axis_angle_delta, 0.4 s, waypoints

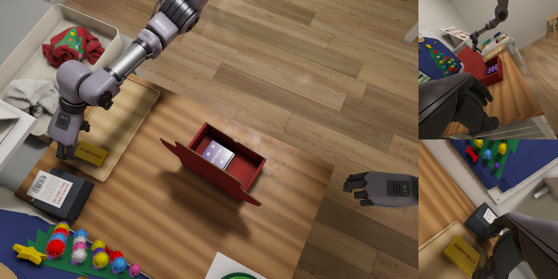R 614 -516 107, 9 -21 -97, 99 10 7, 78, tips 15 0 124, 25 93 125, 5 94 125, -11 40 66, -27 38 59. L 392 235 153, 4 -13 -99, -29 95 -14, 31, tips 15 -23 125, 23 -70 125, 5 -70 125, -11 -40 66, -27 -38 59. Base. Camera 670 -22 890, -29 -18 -94, -46 89 -3

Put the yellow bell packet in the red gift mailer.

right position: 0.0 0.2 -8.7; rotation: -0.33 0.03 -0.95 1.2; gripper: 7.8; thumb: 0.0 0.0 0.0; index: 0.0 0.0 0.0; middle: 0.0 0.0 0.0; ring: 0.0 0.0 0.1; little: 0.0 -0.1 0.0
left thumb: 0.0 0.0 0.0; index: 0.0 0.0 0.0; middle: 0.0 0.1 0.0; ring: 0.0 0.0 0.1; little: 0.0 0.0 0.0
